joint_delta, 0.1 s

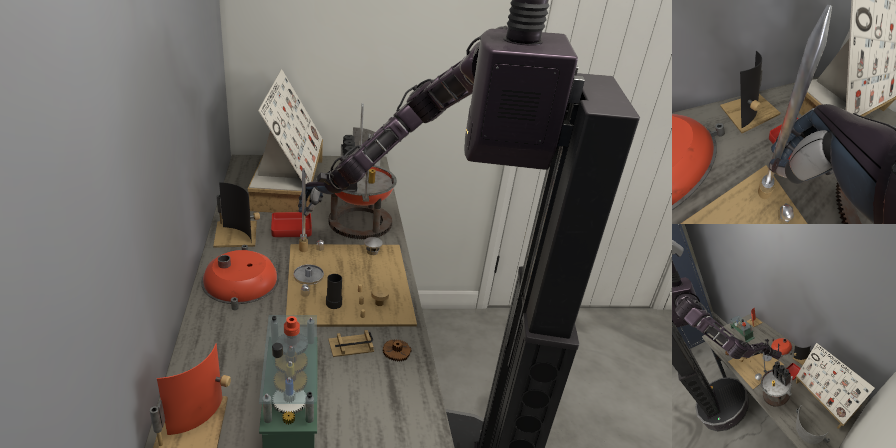R joints 38 45 -82 72 -2 -38 137, 529 -275 143, 33 32 -89, 69 -72 0, 4, tips 12 29 104, 19 46 105, 5 45 105, -8 35 50, -18 34 45. Torso joints 922. Base. Camera 170 1115 983, 16 -84 -52, -98 -20 3

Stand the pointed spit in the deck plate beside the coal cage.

R512511487520509491503496t501506498i500498499m500496499r500500500l500500500 B500500500
